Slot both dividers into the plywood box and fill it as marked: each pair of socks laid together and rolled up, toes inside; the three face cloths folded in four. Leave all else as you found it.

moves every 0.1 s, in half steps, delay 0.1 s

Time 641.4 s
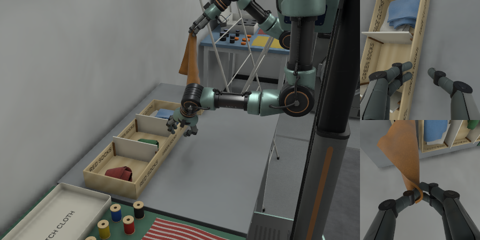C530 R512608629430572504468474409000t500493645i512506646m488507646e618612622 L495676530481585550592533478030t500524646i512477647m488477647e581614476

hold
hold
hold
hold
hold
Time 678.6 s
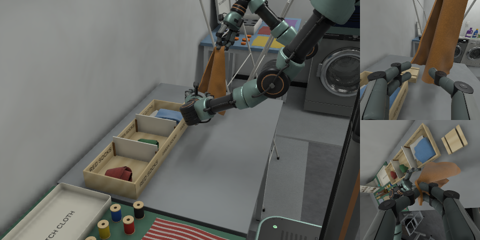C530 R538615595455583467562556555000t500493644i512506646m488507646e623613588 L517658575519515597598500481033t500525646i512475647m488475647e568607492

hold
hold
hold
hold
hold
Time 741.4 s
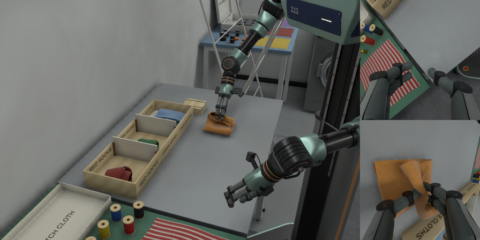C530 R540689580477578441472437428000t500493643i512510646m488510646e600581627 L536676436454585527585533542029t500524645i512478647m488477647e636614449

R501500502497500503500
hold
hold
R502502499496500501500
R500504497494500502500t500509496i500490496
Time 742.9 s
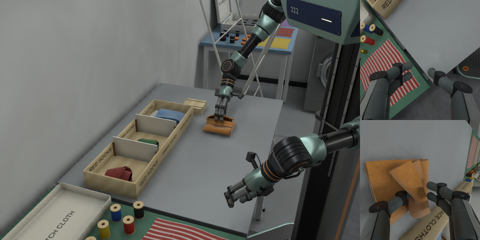C530 R539690578475573437474432432028t500477646i512522647m488522646e601584625 L536676436454585527585533542029t500524645i512478647m488477647e636614449

Ri500503500m500503500
Rt500498500i500502500m500503500
R502498506m500502500
R506498513502500499500t500499500i500501500
R511500522t500499500i500501500
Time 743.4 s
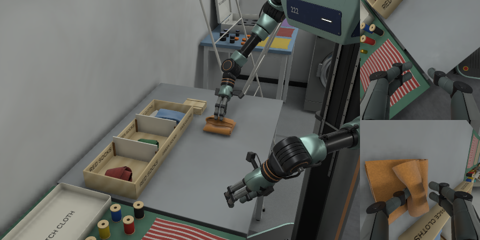C530 R539689578475574437474432431034t500474646i512525647m488525646e601583625 L536676436454585527585533542029t500524645i512478647m488477647e636614449

R513500525
R512500524
R508500519
hold
hold
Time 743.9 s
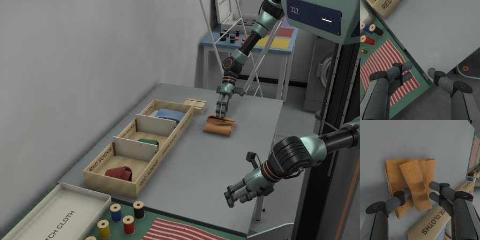C530 R541690584476574437473433431035t500473646i512526647m488526646e600581627 L536676436454585527585533542029t500524645i512478647m488477647e636614449

R502498499
hold
hold
R500498500506500498500t500499500i500501500m500501500
R497498500512500495500t500497500i500503500m500503500
R494498499519500492500i500503500m500503500
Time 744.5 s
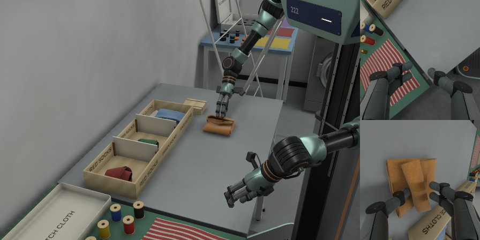C530 R541690584477577441472436428037t500472646i512527647m488526646e599580628 L536676436454585527585533542029t500524645i512478647m488477647e636614449

R492498499525500490500t500497500i500503500m500503500
R489496499529500489500i500502500m500502500
R487496500529500489500
R488498502528500490500m500501500
R490500503528500490500
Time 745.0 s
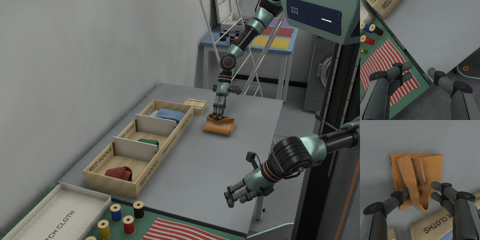C530 R538690585486591462467459415043t500469646i512530647m488529647e597579629 L536676436454585527585533542029t500524645i512478647m488477647e636614449

R491502502529500489500
R488504502528500490500
R491504502525500492500
R494502499519500495500
R498500501
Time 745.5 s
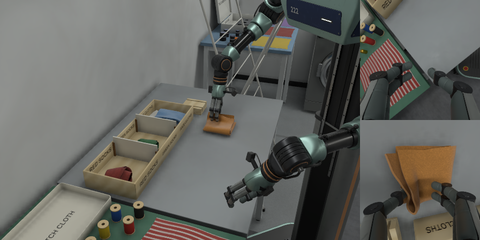C530 R536691586494598484465483408043t500469646i512530647m488530647e597586624 L536676436454585527585533542029t500524645i512478647m488477647e636614449

R502500506
R506500511502500499500
R509500514t500501500i500499500m500499500
R507498515
R506498513m500498500
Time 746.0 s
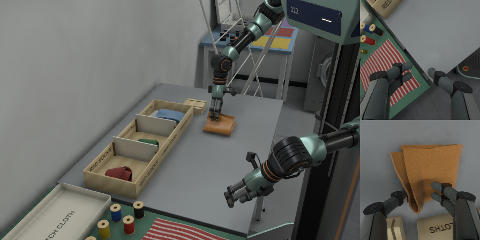C530 R537691589494599485464484408043t500470646i512529647m488530647e596585625 L536676436454585527585533542029t500524645i512478647m488477647e636614449

R506496511498500501500t500501500i500499500m500499500
R506494508494500502500t500502500i500498500m500498500
R506490508491500502500t500504499i500497500
R506490511490500503500t500502500i500498500
R506492511488500505500t500504499i500498499m500498499
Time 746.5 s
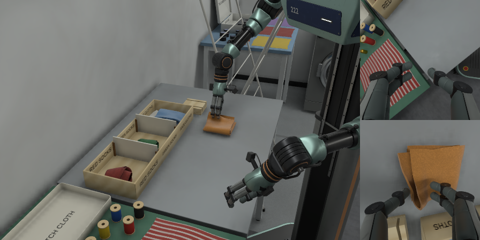C530 R538690592493598481465480409038t500473645i512527647m488527646e595580629 L536676436454585527585533542029t500524645i512478647m488477647e636614449

R507494512487500506500t500501500i500498500m500499500
R507496515487500506500t500503500i500498500m500498500
R508498516487500506500t500501500i500499500m500500501
R507500512487500506500t500503500i500498500m500498500
R506500513487500506500t500500501i500499500m500499500
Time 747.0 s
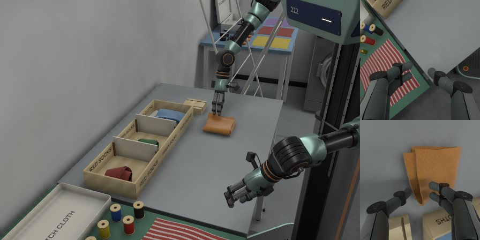C530 R539689595488594468466466412032t500476645i512525646m488526647e593573634 L536676436454585527585533542029t500524645i512478647m488477647e636614449

R505500512488500505500t500502500i500498500m500498500
R506502511488500505500t500499500i500499500m500498500
R505502509491500505500
R504502507493500504500t500499500
hold
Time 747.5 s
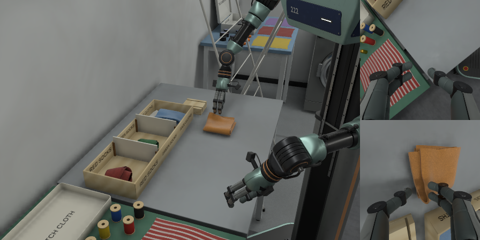C530 R540690598484590459468456416031t500476645i512523646m488523646e593572634 L536676436454585527585533542029t500524645i512478647m488477647e636614449

hold
hold
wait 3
R503496497
hold
hold
